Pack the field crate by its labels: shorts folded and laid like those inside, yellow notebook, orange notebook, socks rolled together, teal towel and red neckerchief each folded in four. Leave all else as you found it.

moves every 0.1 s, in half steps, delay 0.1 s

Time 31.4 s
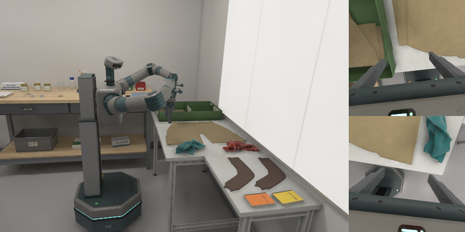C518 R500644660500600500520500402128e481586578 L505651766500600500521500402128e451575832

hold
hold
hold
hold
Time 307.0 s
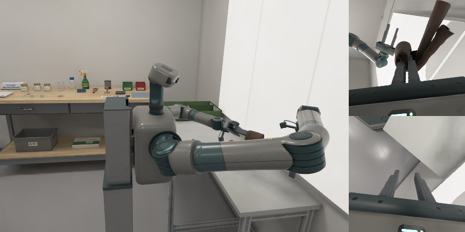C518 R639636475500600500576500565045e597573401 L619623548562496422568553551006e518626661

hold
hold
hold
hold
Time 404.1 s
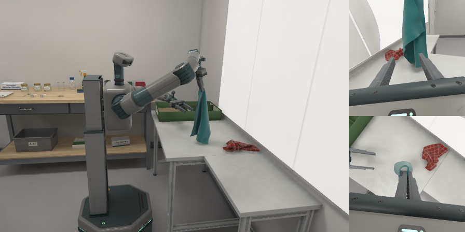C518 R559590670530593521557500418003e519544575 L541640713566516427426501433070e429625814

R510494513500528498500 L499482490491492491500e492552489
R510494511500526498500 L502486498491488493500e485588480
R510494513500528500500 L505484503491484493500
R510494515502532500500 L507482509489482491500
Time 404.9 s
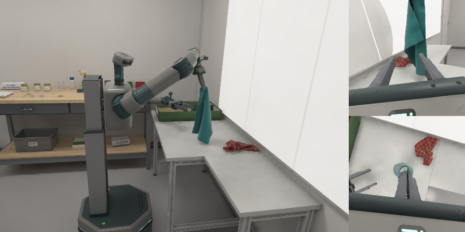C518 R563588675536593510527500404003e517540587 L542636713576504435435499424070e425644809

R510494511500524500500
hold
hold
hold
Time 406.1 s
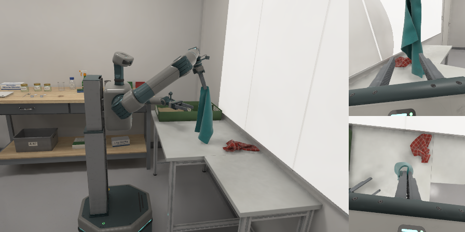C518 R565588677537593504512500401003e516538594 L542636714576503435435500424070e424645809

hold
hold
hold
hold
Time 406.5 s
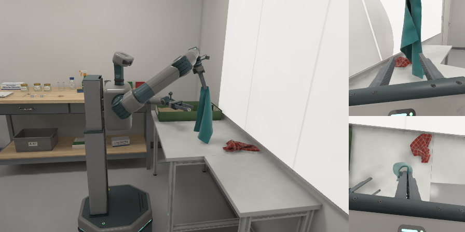C518 R565588678537593504512500401003e516538594 L542635714576503435435500424070e424645809

hold
hold
hold
hold
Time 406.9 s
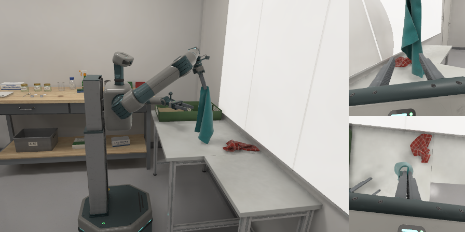C518 R565588678537593504512500401003e516538594 L542635714576503435435500424070e424645809

hold
hold
hold
hold
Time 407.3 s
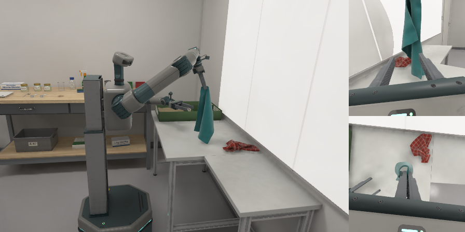C518 R565588678537593504512500401003e516538594 L542635714576503435435500424070e424645809

hold
hold
hold
hold
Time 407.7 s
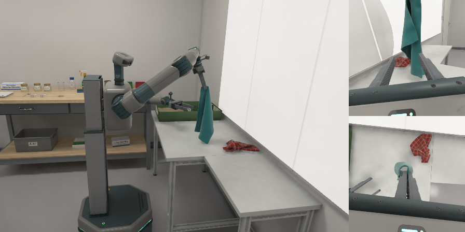C518 R565588678537593504512500401003e516538594 L542635714576503435435500424070e424645809

hold
hold
hold
hold
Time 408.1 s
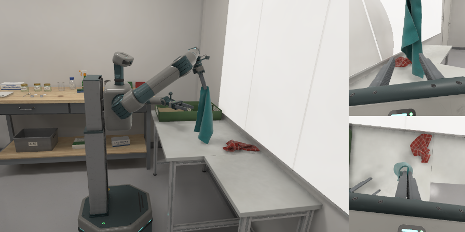C518 R565588678537593504512500401003e516538594 L542635714576503435435500424070e424645809

hold
hold
hold
hold
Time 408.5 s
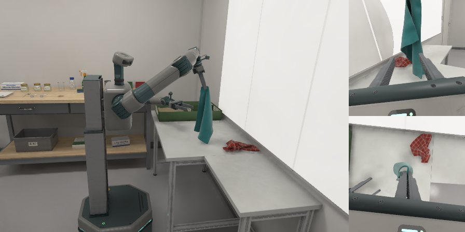C518 R565588678537593504512500401003e516538594 L542635714576503435435500424070e424645809

hold
hold
hold
hold
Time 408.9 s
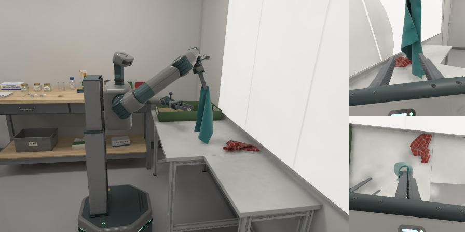C518 R565588678537593504512500401003e516538594 L542635714576503435435500424070e424645809

hold
hold
hold
hold
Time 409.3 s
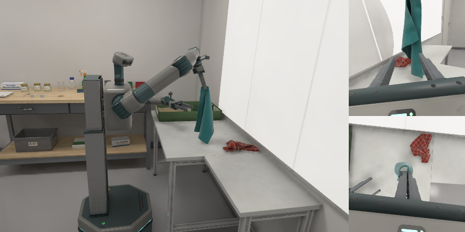C518 R565588678537593504512500401003e516538594 L542635714576503435435500424070e424645809

hold
hold
hold
hold
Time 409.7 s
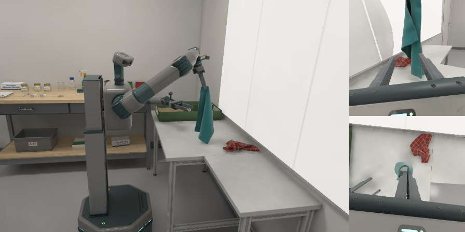C518 R565588678537593504512500401003e516538594 L542635714576503435435500424070e424645809

hold
hold
hold
hold
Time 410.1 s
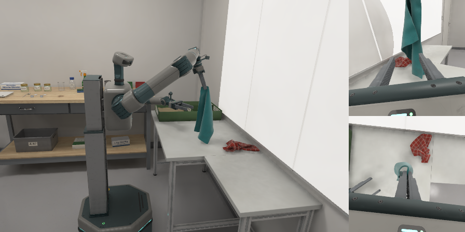C518 R565588678537593504512500401003e516538594 L542635714576503435435500424070e424645809

hold
hold
hold
hold
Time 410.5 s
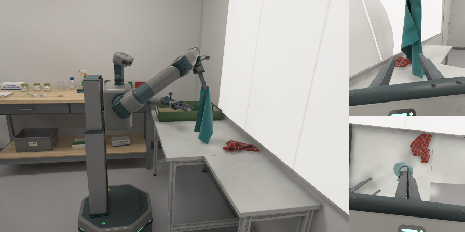C518 R565588678537593504512500401003e516538594 L542635714576503435435500424070e424645809

R497498496500510500500e495494511 L503496492502498498500
R497498496500520500500e493490519 L506496487500494498500
R498498498500526500500 L512498482500492498500
R498498498500528498500 L512498482500490500475
R498498498500530498500 L514496482500492500500
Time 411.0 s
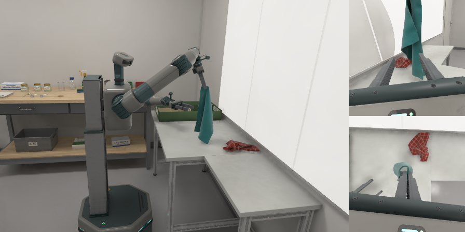C518 R565588677537593501503500400003e515537596 L543635712578503437437500422070e425650806

R499498496500530498500 L514496482500492498500
R499498496502530500500 L514496482500492498500
R498498498502528500500 L512498482500490498500
R498498498500530500500 L512496484500490498500
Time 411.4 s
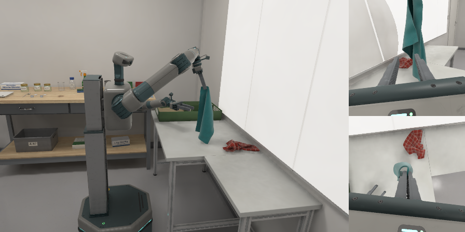C518 R565588677537593495487499401003e514536600 L546635710580502441440500420045e429659800

R497498496500530500500 L512498484498490498500
R497498496500530500500 L514498484498492498500
R497498496500530498500 L514498482500492500500
R497498496500528498500e491496534 L514496482500492500500
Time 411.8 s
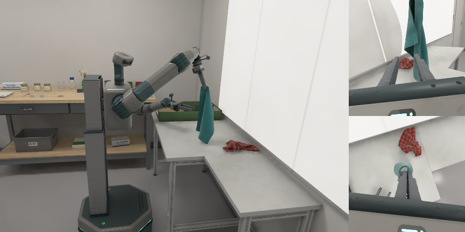C518 R565588678536593489470500404003e513535605 L548635707583501445445500417045e431667794

R498498498500528498500 L512496482500490500500
R497496496500530500500 L512496482500490498500
R498496498500530500500 L512498482500490498500
R497498496500530500500 L514498484500492498500
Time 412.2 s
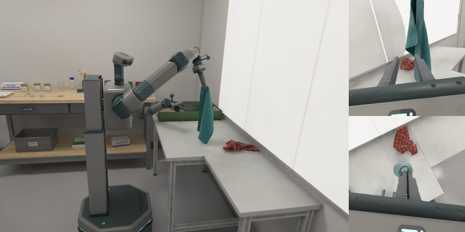C518 R565588678533593482453500412003e512535611 L551635704586501450450500414045e436675785

R499500496500530500500 L514496484498492498500
R497498496500530500500 L514496484500492500500
R498498498502528500500 L512496482500492500500
R498498498500520498500 L508496487500494500500
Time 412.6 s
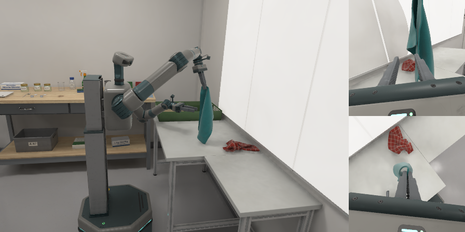C518 R565588677530593477441499420003e511535615 L553635702588500453453500412045e439679781

L503498492
R497498496
hold
hold
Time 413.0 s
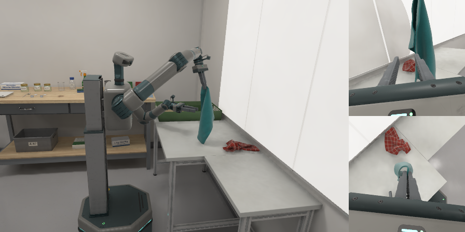C518 R565588678528592475434500425003e511536617 L554635701590500456456500410045e440681777

hold
hold
R499498494 L499498496
hold
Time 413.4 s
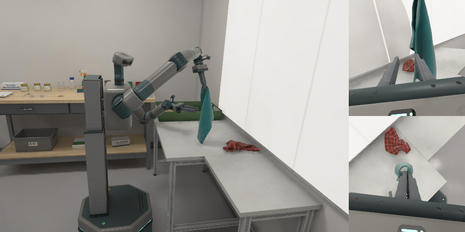C518 R565588678529592475434500425003e511536617 L554635701590500456456500410045e440682777

hold
hold
L497498496
hold
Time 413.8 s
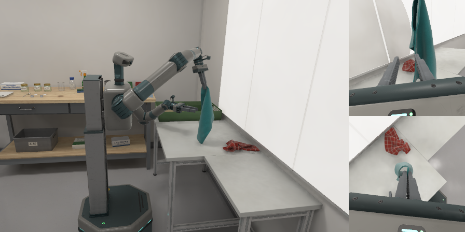C518 R565588677529592475434500425003e511536617 L554635701590500456456500410045e441682777

hold
hold
hold
hold
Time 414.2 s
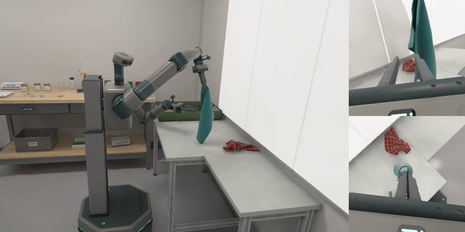C518 R565588677529592475434500425003e511536617 L554635701590500456456500410045e441682777

hold
hold
Le503492510
Le504470532
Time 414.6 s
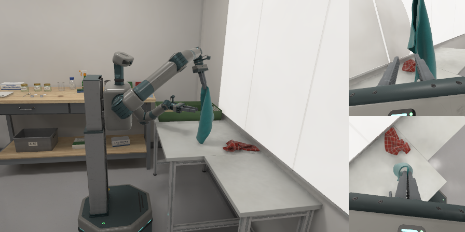C518 R565588677529592475434500425003e511536617 L554635701590500456456500410045e441682777

R497496496 Le507448551
Le509432563
Le511426563
Le515424561
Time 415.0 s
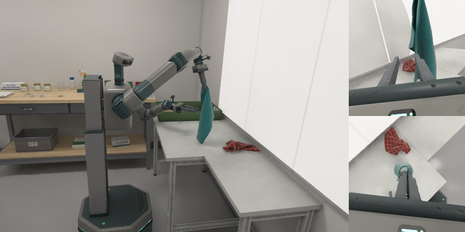C518 R565588677529592475434500425003e511536617 L554635701590500456456500410045e442675783

Le516422556
Le517422550
Le517422546
Le518422542
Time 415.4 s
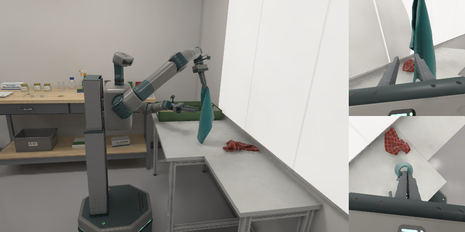C518 R565588677529592475434500425003e511536617 L554635700590500456456500410045e444663792

Le517424538
Le519424534
Le520424529
Le522422525
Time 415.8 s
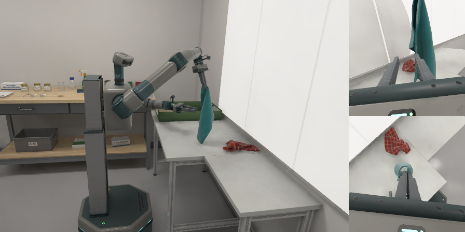C518 R565588677529592475434500425003e511536617 L554635701590500456456500410045e447648800

Le523420523
Le523422519
Le524424515
Le524424513
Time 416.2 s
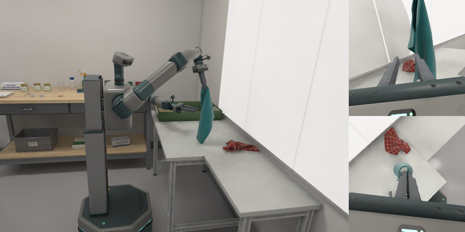C518 R565588677529592475434500425003e511536617 L554635700590500456456500410045e450638803

Le525424509
Le527420506
Le529420502
Le528422500
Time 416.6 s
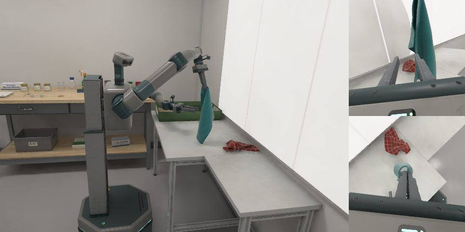C518 R565588677529592475434500425003e511536617 L554635701590500456456500410045e454626805

hold
hold
hold
hold
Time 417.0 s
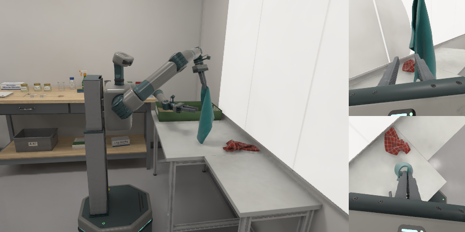C518 R565588677529592475434500425003e511536617 L554635701590500456456500410045e457616805

hold
hold
hold
hold
hold
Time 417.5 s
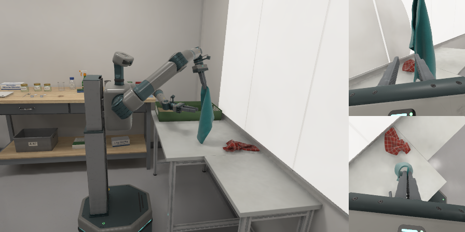C518 R565588677529592475434500425003e511536617 L554635701590500456456500410045e458616805

hold
hold
hold
hold
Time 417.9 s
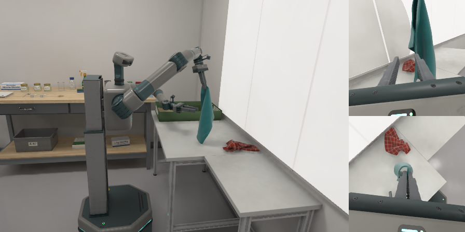C518 R565588677529592475434500425003e511536617 L554635701590500455455500410045e458616805

hold
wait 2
L514502496e513498492
L527506492e522502487
L541508490e530500484
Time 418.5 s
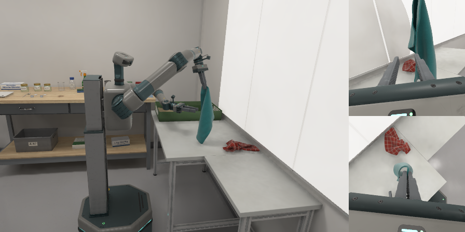C518 R565588677529592475434500425003e511536617 L555635700590500455455500410045e458616805

L543508488
L540506486
L538502483
L535500479
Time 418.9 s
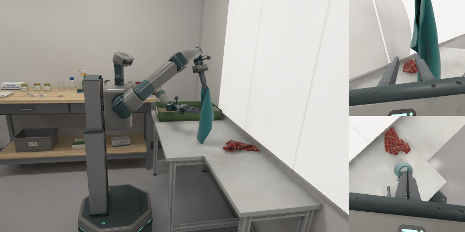C518 R565588677529592475434500425003e511536617 L562637699590500455455500410045e463616802

L535500479
L531500477
L527498478
L523498477e531498477
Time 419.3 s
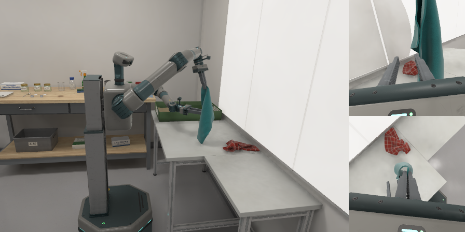C518 R565588677529592475434500425003e511535617 L568637695589500455455500411045e468617798

L521498477
L521498477
L519496477
L514492484
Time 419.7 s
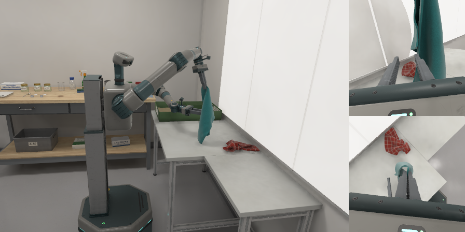C518 R565588677529592475434500425003e511535617 L572637692590500455455500410045e472617795

L505486489
L499482494
L497480496
L497480496
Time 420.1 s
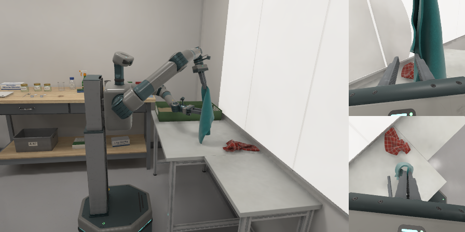C518 R565588677529592475434500425003e511535617 L574635690590500456456500410045e474616793

L497480496
L498482498
L496482499
L494480501e500482502
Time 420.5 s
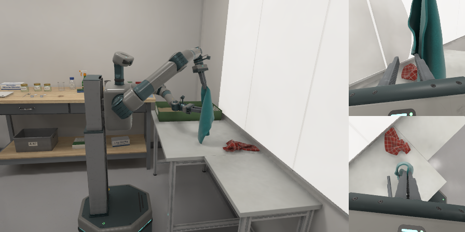C518 R565588677529592475434500425003e511535617 L573633690590500456456500410045e475614793

L492480501
L492480501
L492482499
L494482499
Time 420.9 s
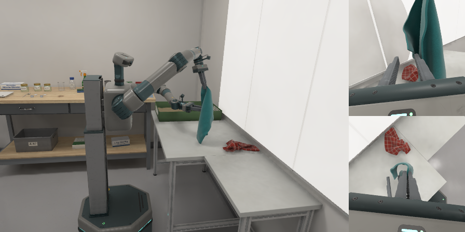C518 R565588677529592475434500425003e511536617 L573630691590500456456500410045e474611794

L494484499
L496486499
L496492499
hold
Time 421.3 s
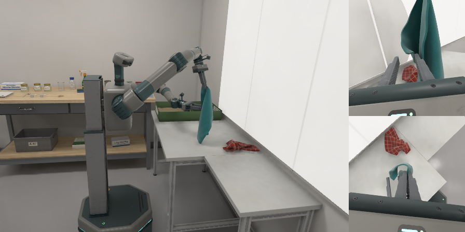C518 R565588677529592475434500425003e511536617 L572627691590500455455500410045e474610795

hold
hold
hold
hold
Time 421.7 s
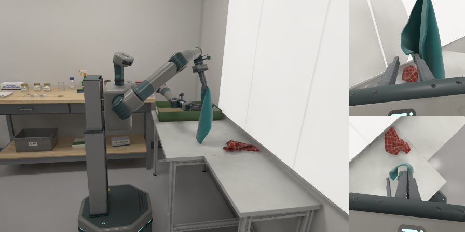C518 R565588677529592475434500425003e511536617 L572627691590500455455500410045e473610795

hold
hold
hold
hold
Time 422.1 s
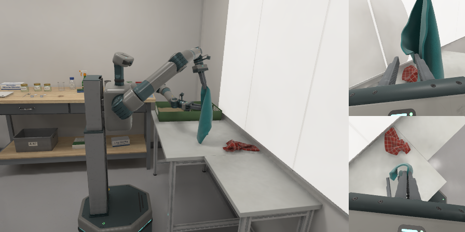C518 R565588677529592475434500425003e511536617 L572627691590500455455500410045e473610795

hold
hold
hold
hold
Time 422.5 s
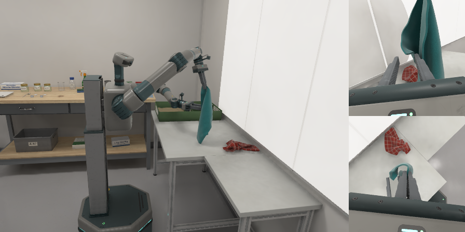C518 R565588677529592475434500425003e511536617 L572627691590500456456500410045e473610795

hold
hold
hold
hold
hold
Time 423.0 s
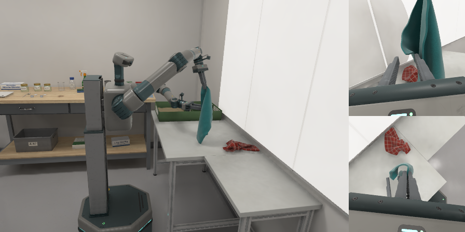C518 R565588677529592475434500425003e511536617 L572627691590500456456500410045e473610795

hold
hold
hold
L494496499
L488496498
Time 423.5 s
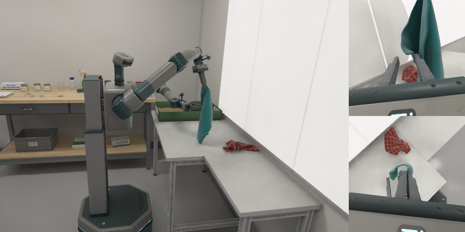C518 R565588677529592475434500425003e511536617 L572627691590500455455500410045e473610795

L482496499
L482498499
L486498498
hold
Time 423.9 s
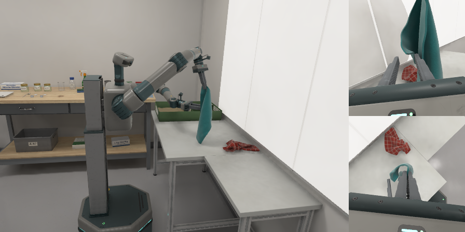C518 R565588677529592475434500425003e511536617 L569627691590500456456500410045e472610796

hold
hold
hold
L498498498
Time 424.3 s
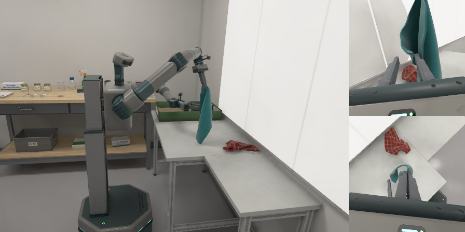C518 R565588677529592475434500425003e511536617 L569627691590500456456500410045e472610796

hold
hold
hold
hold
hold
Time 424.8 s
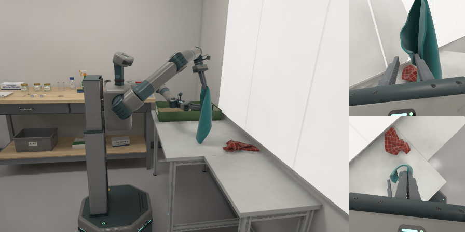C518 R565588677529592475434500425003e511536617 L569627692590500455455500410045e472610796

hold
hold
hold
hold
